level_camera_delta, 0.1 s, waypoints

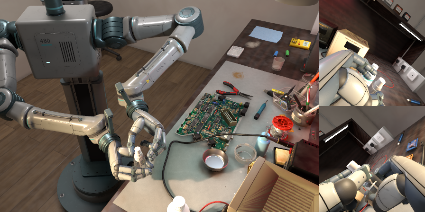R -30 591 437, 96 6 -27, -27 1 -96, 2, tips 14 37 120, 22 57 121, 5 51 121, -8 29 63, -18 31 57. L -43 541 451, -26 28 -92, -95 12 30, 36, tips 15 -21 122, 24 -72 123, 6 -72 123, -9 -32 78, -18 -32 70. Camera 694, 0 65 76, 100 0 0

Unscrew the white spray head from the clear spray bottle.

R502500502500485503498t502517493i499489497m500495498r500500500l501500501 L501500500502513498497t500498500i500500500m500500500r500500500l500500500
